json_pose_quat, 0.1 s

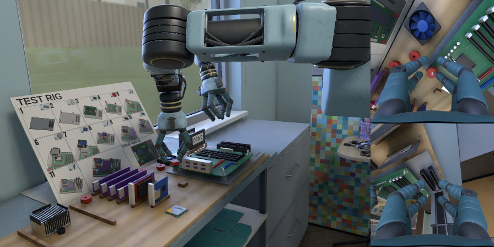R 492 -141 133, -35 14 -93, -38 -92 0, 23, tips 19 -20 131, 19 19 131, -19 19 131, -19 -19 131. L 514 109 62, 3 -5 -100, -79 -61 1, 15, tips 18 16 131, 19 -15 131, -19 -28 134, -19 15 132. Base. Camera -5 783 342, 56 -80 -22, -82 -56 -5
{"right": {"position": [0.492, -0.141, 0.133], "rotation": [0.037, -0.963, 0.191, 0.188], "gripper": 0.023, "thumb": [0.019, -0.020, 0.131], "index": [0.019, 0.019, 0.131], "middle": [-0.019, 0.019, 0.131], "ring": [-0.019, -0.019, 0.131]}, "left": {"position": [0.514, 0.109, 0.062], "rotation": [0.017, 0.896, -0.443, 0.026], "gripper": 0.015, "thumb": [0.018, 0.016, 0.131], "index": [0.019, -0.015, 0.131], "middle": [-0.019, -0.028, 0.134], "ring": [-0.019, 0.015, 0.132]}, "base": [0.000, 0.000, 0.000]}

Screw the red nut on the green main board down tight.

{"right": {"position": [0.490, -0.141, 0.133], "rotation": [0.037, -0.963, 0.192, 0.188], "middle": [-0.019, 0.019, 0.130], "ring": [-0.019, -0.018, 0.130]}, "left": {"position": [0.519, 0.117, 0.063], "rotation": [0.006, 0.986, -0.163, 0.033], "thumb": [0.018, 0.015, 0.132], "index": [0.019, -0.016, 0.131], "middle": [-0.019, -0.017, 0.132], "ring": [-0.019, 0.016, 0.132]}}
